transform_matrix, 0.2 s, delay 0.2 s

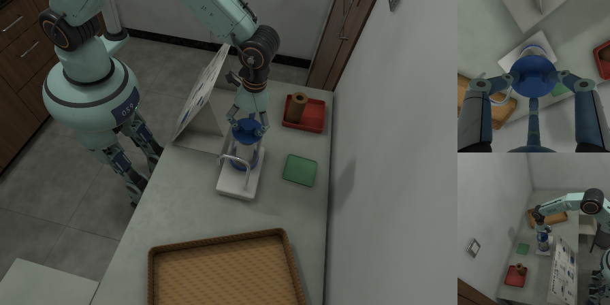R 573 -12 221, 0 0 -100, 80 60 0, 55, tips 0 -36 146, 31 18 147, -31 18 146. Base. Camera 712 -509 828, -21 52 -83, 91 41 3
matrix: -0.597 0.802 -0.001 0.573 0.802 0.597 0.001 -0.012 0.001 0.000 -1.000 0.221; gripper: 0.055; thumb: 0.000 -0.036 0.146; index: 0.031 0.018 0.147; middle: -0.031 0.018 0.146
base: 0.000 0.000 0.000

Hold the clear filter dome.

matrix: -0.999 0.036 -0.003 0.574 0.036 0.999 -0.002 -0.013 0.003 -0.002 -1.000 0.221; thumb: 0.000 -0.035 0.146
